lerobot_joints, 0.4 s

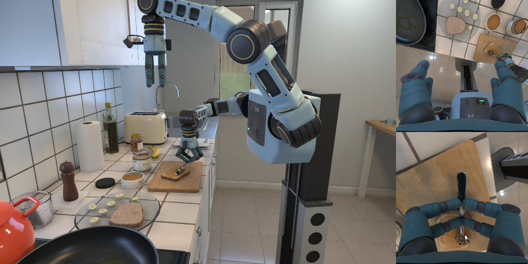R joints 63 65 -72 132 -104 94 97, 351 -218 47, -2 -4 -100, -85 53 -1, 1, tips 19 -9 108, 19 8 108, -19 7 108, -19 -8 108. L joints 151 2 -137 50 -22 107 -58, 471 87 444, 0 0 -100, 0 -100 0, 112, tips 19 66 131, 19 -66 131, -19 -66 131, -19 66 131. Torso joints 747. Base. Camera 428 892 489, -10 -96 -25, -99 11 0
{"right_j1.pos": 62.6, "right_j2.pos": 65.0, "right_j3.pos": -72.4, "right_j4.pos": 132.0, "right_j5.pos": -103.5, "right_j6.pos": 94.3, "right_j7.pos": 97.1, "right_grip.pos": 1, "right_thumb_x.pos": 18.6, "right_thumb_y.pos": -8.6, "right_thumb_z.pos": 108.5, "right_index_x.pos": 18.6, "right_index_y.pos": 8.3, "right_index_z.pos": 107.8, "right_middle_x.pos": -18.6, "right_middle_y.pos": 7.3, "right_middle_z.pos": 107.8, "right_ring_x.pos": -18.6, "right_ring_y.pos": -7.8, "right_ring_z.pos": 108.0, "left_j1.pos": 150.5, "left_j2.pos": 2.4, "left_j3.pos": -136.5, "left_j4.pos": 50.4, "left_j5.pos": -22.5, "left_j6.pos": 107.3, "left_j7.pos": -58.2, "left_grip.pos": 100, "left_thumb_x.pos": 18.6, "left_thumb_y.pos": 66.1, "left_thumb_z.pos": 131.0, "left_index_x.pos": 18.6, "left_index_y.pos": -66.1, "left_index_z.pos": 131.0, "left_middle_x.pos": -18.6, "left_middle_y.pos": -66.1, "left_middle_z.pos": 131.0, "left_ring_x.pos": -18.6, "left_ring_y.pos": 66.1, "left_ring_z.pos": 131.0, "t1.pos": 746.6, "forward.pos": 0.0, "left.pos": 0.0, "turn_left.pos": 0.0}

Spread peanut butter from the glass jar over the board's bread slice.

{"right_j1.pos": 62.3, "right_j2.pos": 69.2, "right_j3.pos": -71.5, "right_j4.pos": 130.4, "right_j5.pos": -102.6, "right_j6.pos": 93.0, "right_j7.pos": 91.6, "right_grip.pos": 0, "right_thumb_x.pos": 18.6, "right_thumb_y.pos": -5.5, "right_thumb_z.pos": 106.8, "right_index_x.pos": 18.6, "right_index_y.pos": 3.7, "right_index_z.pos": 104.4, "right_middle_x.pos": -18.6, "right_middle_y.pos": 2.8, "right_middle_z.pos": 104.7, "right_ring_x.pos": -18.6, "right_ring_y.pos": -2.6, "right_ring_z.pos": 104.6, "left_j1.pos": 150.4, "left_j2.pos": 2.3, "left_j3.pos": -136.6, "left_j4.pos": 50.3, "left_j5.pos": -22.5, "left_j6.pos": 107.4, "left_j7.pos": -58.2, "left_grip.pos": 100, "left_thumb_x.pos": 18.6, "left_thumb_y.pos": 66.1, "left_thumb_z.pos": 131.0, "left_index_x.pos": 18.6, "left_index_y.pos": -66.1, "left_index_z.pos": 131.0, "left_middle_x.pos": -18.6, "left_middle_y.pos": -66.1, "left_middle_z.pos": 131.0, "left_ring_x.pos": -18.6, "left_ring_y.pos": 66.1, "left_ring_z.pos": 131.0, "t1.pos": 746.6, "forward.pos": 0.1, "left.pos": 0.0, "turn_left.pos": 0.0}
